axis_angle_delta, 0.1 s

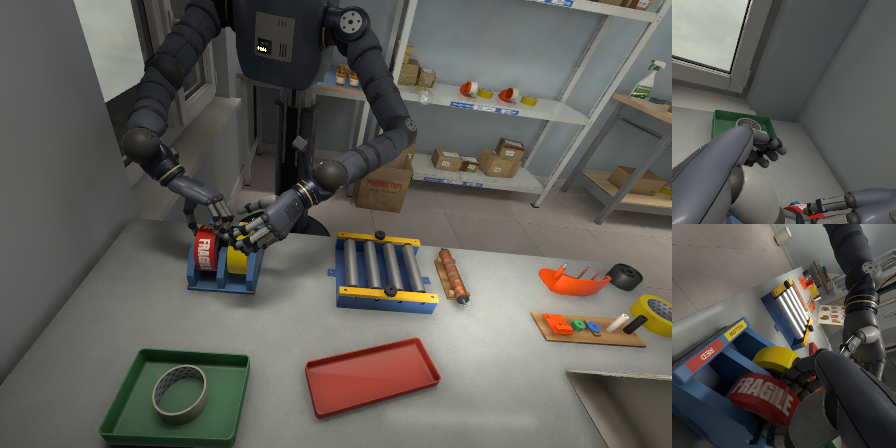R 635 90 119, 28 23 -93, -40 91 11, 42, tips 16 17 124, 22 75 125, 4 74 126, -12 73 122, -28 71 109. L 666 184 196, 23 -85 -47, -97 -26 0, 75, tips 15 -3 125, 21 -92 126, 4 -92 126, -13 -89 123, -28 -94 107. Base. Camera 1115 471 628, -77 -14 -62, -29 95 14

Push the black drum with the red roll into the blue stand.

right position: 0.0 -0.2 2.0; rotation: -0.21 0.92 0.34 0.1; gripper: 4.9; thumb: 0.0 -0.3 0.0; index: 0.0 0.4 0.0; middle: 0.0 0.5 0.0; ring: 0.0 0.5 0.0; little: 0.0 0.8 0.0
left position: -0.6 0.3 1.4; rotation: -0.81 0.32 -0.49 0.1; gripper: 9.4; thumb: 0.0 1.0 -0.1; index: 0.0 -0.8 0.0; middle: 0.0 -1.1 0.0; ring: 0.0 -1.3 -0.1; little: 0.0 -0.7 -0.4
base: 0.0 0.0 0.0
